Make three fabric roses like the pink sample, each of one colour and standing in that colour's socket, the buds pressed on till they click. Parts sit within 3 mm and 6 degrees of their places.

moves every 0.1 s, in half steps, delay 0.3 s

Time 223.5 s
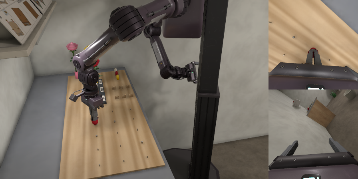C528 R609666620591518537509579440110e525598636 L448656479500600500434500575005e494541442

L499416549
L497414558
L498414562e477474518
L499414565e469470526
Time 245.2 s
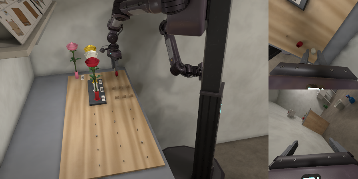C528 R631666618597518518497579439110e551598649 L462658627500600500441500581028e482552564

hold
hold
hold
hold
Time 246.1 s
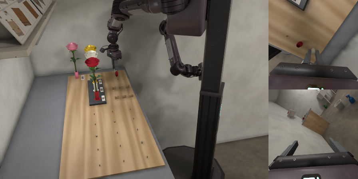C528 R631666618597518518497579439110e551598649 L462656627500600501441500581015e481551563

L488426458
L483416449
L483412447
L481410446498500499500
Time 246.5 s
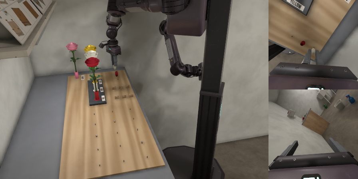C528 R631666618597518518497579439110e551598649 L460646623500600501441499581015e474542555

L482410445e480440444
L483412443e487432444
L482414440e493432445
L479418437e498436443
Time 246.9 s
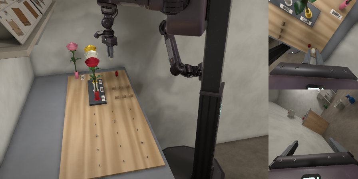C528 R631666618597518518497579439110e551598649 L456624610500600501441499581015e467529541

L477424432e505436443
L475428426e507442438
L473434421e509454432
L471448416e514456432
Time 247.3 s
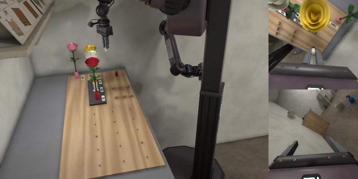C528 R631666618597518518497579439110e551598649 L452609598500600501441499581015e467514527

L469460411e516464433
L468472406e513482429
L468486406e511496433
L475496422
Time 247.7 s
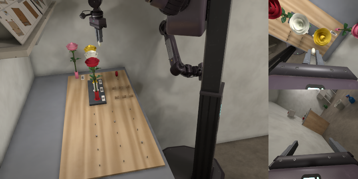C528 R631666617597518518497579439110e551598649 L445596581500600501441500581015e470504511

L481506442
L490516467
L498522490
L502526501
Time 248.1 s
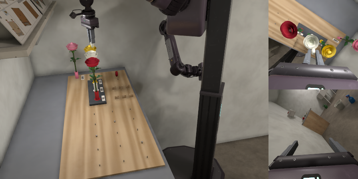C528 R631666617597518518497579439110e551598649 L438594561500600501441500581015e472504497

L504524502
L504514500
L503504499
hold
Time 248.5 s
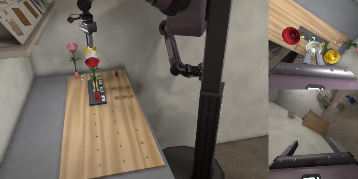C528 R631666617597518518497579439110e550598649 L438599560500600500441500581015e471507497

hold
hold
hold
L504498502
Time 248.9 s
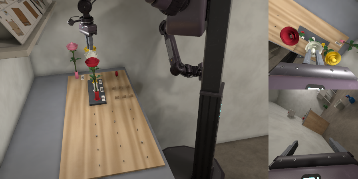C528 R631666617597518518497579439110e551598649 L437600560500600500441500581015e471507497

L505498504
hold
hold
hold
L503502499
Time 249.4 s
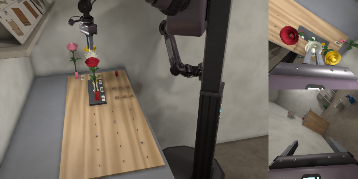C528 R631666617597518518497579439110e551598649 L438600560500600500441500581015e471507497

L502506501
L501508503
L501508503
L502510501
L503510499
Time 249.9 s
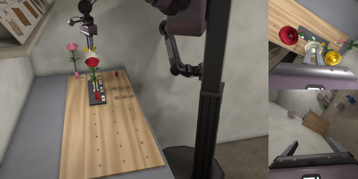C528 R631666617597518518497579439110e551598649 L438601560500600500441500581015e470508498

L503508499
hold
hold
L504498500
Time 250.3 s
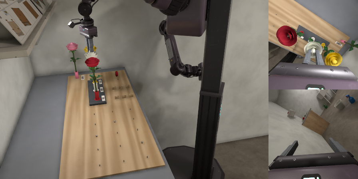C528 R631666617597518518497579439110e551598649 L437604560500600500441500581015e470509498

hold
L503498499500500500508
hold
hold
hold
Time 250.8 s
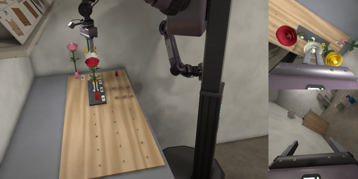C528 R631666617597518518497579439110e551598649 L438604560500600500441500581015e470509498

hold
hold
L504494502
L502486501
L502482501500500500477
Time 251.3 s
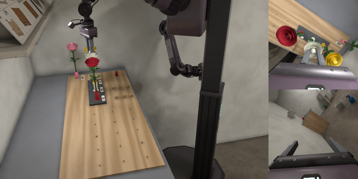C528 R631666617597518518497579439110e551598649 L437604560500600500441500581023e470509498

L503488499
hold
hold
hold
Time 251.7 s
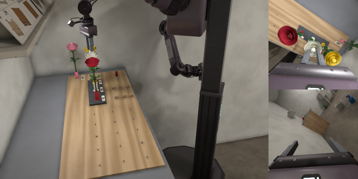C528 R631666617597518518497579439110e551598649 L437601560500600500441500581016e470508498

hold
hold
L503504499
L503508497
L504510495
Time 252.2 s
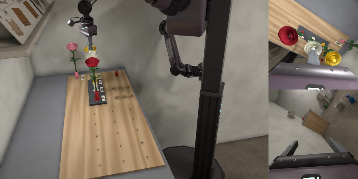C528 R631666617597518518497579439110e551598649 L437601560501600500441500581000e470508498

L504514495
L504518495
L502520494
hold
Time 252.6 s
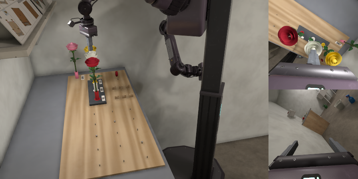C528 R631666617597518518497579439110e550598649 L438602560500600501441500581000e470508497

hold
hold
L504512495
L503506497
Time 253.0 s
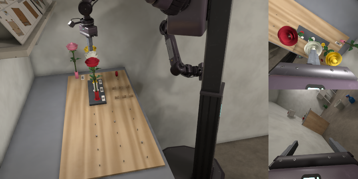C528 R631667617597518518497579439110e550598649 L438602560500600501441499581000e470509497

L503500499
L504492500500500500528
L507478503
L512466507
L527476523
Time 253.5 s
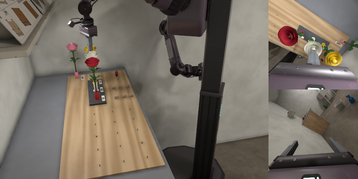C528 R630666617597518518497579439110e550598649 L438602560501600500441500581000e470509497

L546500541
L559526556
L566544565
L569554568
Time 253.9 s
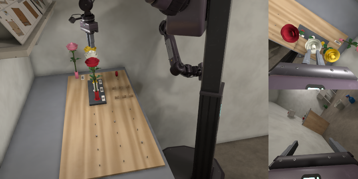C528 R631666617597518518497579439110e551598649 L443598565500600500441500581028e470507499

L570558567e485522570
L565560567
L559564566
L546570570
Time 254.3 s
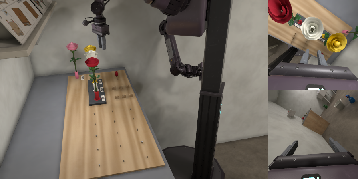C528 R630666617597518518497579439110e550598649 L457609580500600500441500581028e467511512

L535574571
L518576571
L503580569
L490580563e522554581
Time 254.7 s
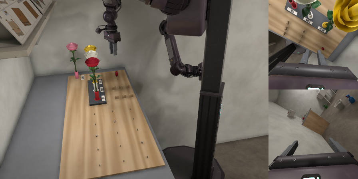C528 R631666617597518518497579439110e551598649 L466623593500600500441500581028e465521529

L484576554
L485562539
L492548523
L494524508
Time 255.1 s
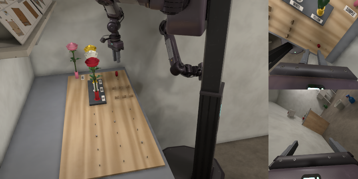C528 R631666618597518518497579439110e551598649 L466643610501600500441501581028e469533547

hold
hold
hold
hold
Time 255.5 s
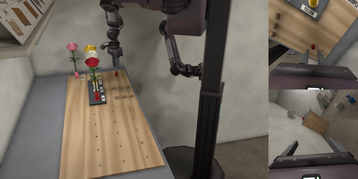C528 R631666618597518518497579439110e551598649 L464649614501600500441500581028e471539551

hold
L502500496
L501500494
hold
hold
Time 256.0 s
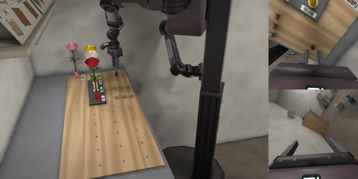C528 R631666618597518518497579439110e551598649 L464649613500600500441500581028e471539551

hold
L503510499
L503522499
L503528497
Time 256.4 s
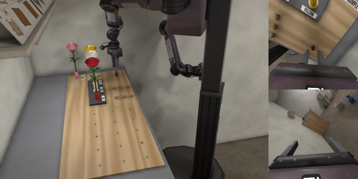C528 R631666618597518518497579439110e551598649 L464650613500600500441500581028e471539550

L503526499
L503524497
L501520498
L502512496
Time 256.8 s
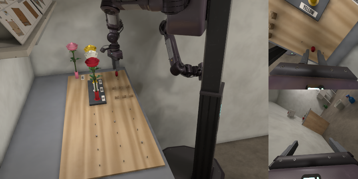C528 R631666618597518518497579439110e551598649 L465656613501600500441500581028e472543552

L501502498499500502500
hold
L502498496500500500486
hold
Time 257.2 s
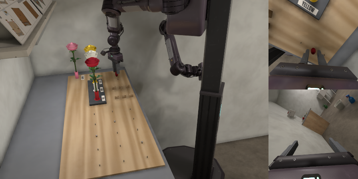C528 R631666618597518518497579439110e551598649 L464658613500600500441500581028e473545553

hold
L501498498
hold
hold
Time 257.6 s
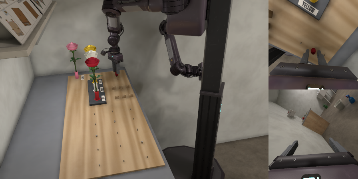C528 R631666618597518518497579439110e551598649 L464658613500600500441500581022e473545553

hold
hold
L501488498
L501478498
L501468498
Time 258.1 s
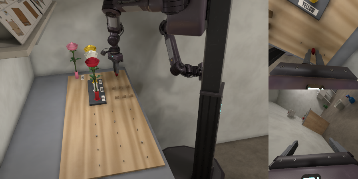C528 R631666618597518518497579439110e551598649 L465658613500600500441500581015e473545553

L502460496
L499438491
L498418484e485444474
L494406473e486434466
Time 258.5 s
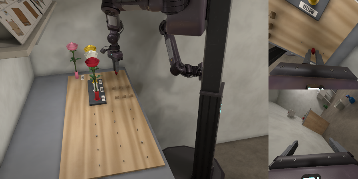C528 R631666618597518518497579439110e551598649 L464652613500600500441500581015e471541551

L492404462e485432453
L489406450
L486414440
L482422429
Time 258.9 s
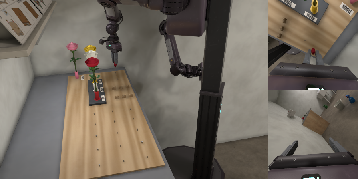C528 R631666618597518518497579439110e551598649 L463632608500600500441500581015e468527542

L481430422
L481436418
L477440416
L477444412e511466418
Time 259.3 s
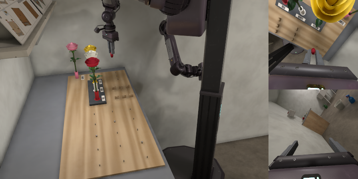C528 R631666618597518518497579439110e551598649 L460617596500600500441500581015e466515525

L477450410
L476456407
L475462405
L473466404
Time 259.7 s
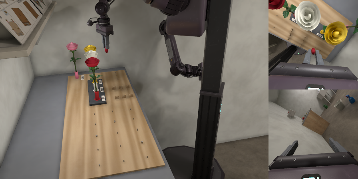C528 R631666617597518518497579439110e551598649 L454602574500600500441500581015e468508505

L474472402e530496424
L476480403e531504428
L477484410e529510436
L481492422e523512451
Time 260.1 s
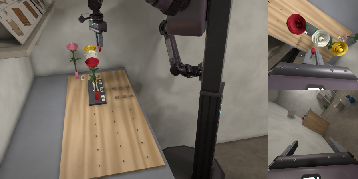C528 R631666617597518518497579439110e551598649 L448595553500600500441500581015e475507486

L486500442e517512466
L492514468e507510483
L500524489
L504524502
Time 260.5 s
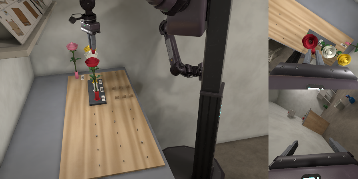C528 R631666617597518518497579439110e550598649 L443594536500600501441500581015e481510474

L504524502
L502514501
hold
hold
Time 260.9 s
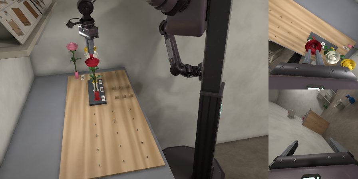C528 R631666617597518518497579439110e550598649 L443599534500600500441500581015e480512473

hold
L504498502
hold
L506498502
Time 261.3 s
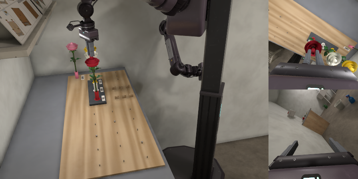C528 R631666617597518518497579439110e550598649 L443600534500600500441500581015e480512473

L505498504
hold
hold
hold
L504500500
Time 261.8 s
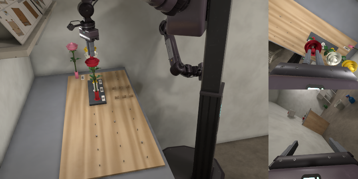C528 R631666617597518518497579439110e550598649 L443600535500600500441500581015e480512473

L503504499
L502508496
L501510498
L503510499
L504508502
L504508502
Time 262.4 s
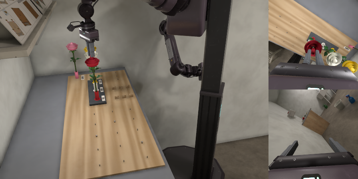C528 R631666617597518518497579439110e550598649 L443602534500600500441500581015e480513473

L504504502
hold
hold
L504498502500500500508
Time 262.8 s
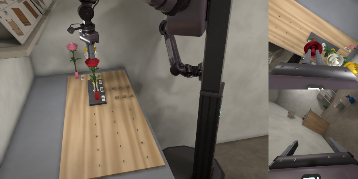C528 R631666617597518518497579439110e550598649 L443604534500600500441500581015e479514473

hold
hold
hold
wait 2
L502496501
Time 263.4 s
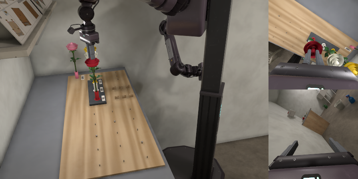C528 R631666617597518518497579439110e550598649 L443604534500600500441500581023e479514473

L503488499
L504480500
hold
hold
L502498501500500500477
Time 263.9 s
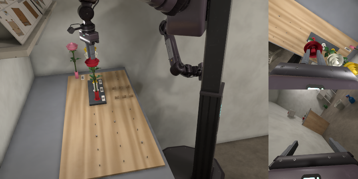C528 R631666617597518518497579439110e550598649 L443602534500600500441500581023e480513473

L502498501
hold
hold
hold
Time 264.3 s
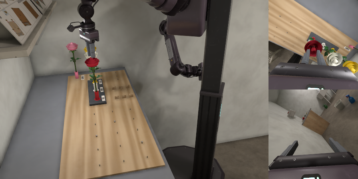C528 R631666617597518518497579439110e550598649 L443601534500600500441500581022e480513473

hold
hold
L504502502
L504506502
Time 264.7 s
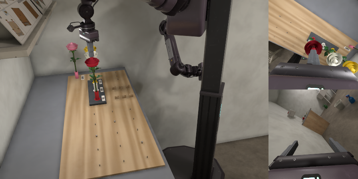C528 R631666617597518518497579439110e550598649 L443601534500600500441500581000e480513473

L504508500
L505510498
L505514498
L503518497
L503520497
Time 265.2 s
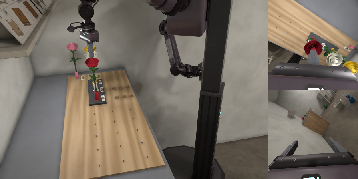C528 R631666617597518518497579439110e550598649 L443602534500600500441500581000e480514473

hold
L504518495
hold
hold
